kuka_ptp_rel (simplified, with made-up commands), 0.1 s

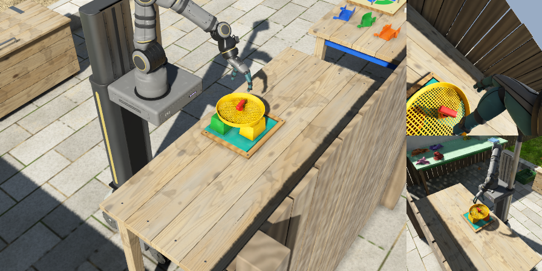R joints -1 -6 40 133 135 -35 -96, 371 183 227, 0 0 -100, 99 -15 0, 80, tips 12 -7 104, 18 85 106, 4 86 105. Torso joints 576. Base. Camera 1181 -1033 1335, -46 56 -69, 78 63 -2

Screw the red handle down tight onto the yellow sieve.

PTP_REL {A1 0.01, A2 -0.14, A3 -0.07, A4 0.01, A5 0.23, A6 0.00, A7 -0.27}
GRIP(80.6)
